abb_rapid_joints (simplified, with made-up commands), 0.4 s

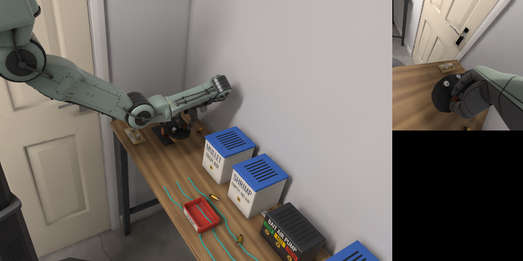R joints 21 44 54 36 -112 -108, 660 -109 120, 0 0 -100, -11 99 0, 13, tips 21 39 149, 32 71 150, 8 72 150, -13 52 67. Torso joints 749. Base. Camera -297 -787 1014, 66 43 -62, 60 -79 9
MoveAbsJ [20.6,44.3,53.7,35.7,-112.4,-107.5], v10, fine, tool0;
g_MoveTo 13.2;
Set_thumb [21.2,39.4,148.8];
Set_index [31.6,71.1,150.2];
Set_middle [8.3,72.3,149.8];
Set_ring [-13.4,52.1,67.1];
Set_torso [749.0];
Set_base [0.0,0.0,0.0];

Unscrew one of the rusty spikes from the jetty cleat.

MoveAbsJ [22.7,33.3,73.9,38.0,-102.8,-78.5], v300, fine, tool0;
g_MoveTo 24.2;
Set_thumb [19.4,33.3,148.9];
Set_index [30.5,78.7,150.0];
Set_middle [8.3,76.3,149.8];
Set_ring [-13.4,50.1,73.1];
Set_base [-0.1,0.0,0.0];
